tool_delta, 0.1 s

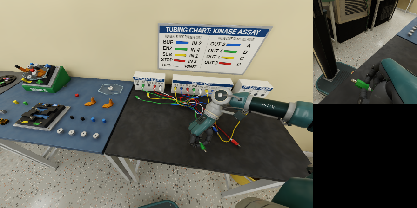R 186 478 209, 15 90 -41, -97 6 -24, 2, tips 18 34 107, 19 57 106, 6 45 63, -10 43 55, -22 42 51. Base. Head -12 46. Camera 532, 0 72 69, 100 0 0

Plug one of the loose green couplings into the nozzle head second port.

R505502503500500500498t501510496i502492496m500500500r500499500l501499500 B500500500
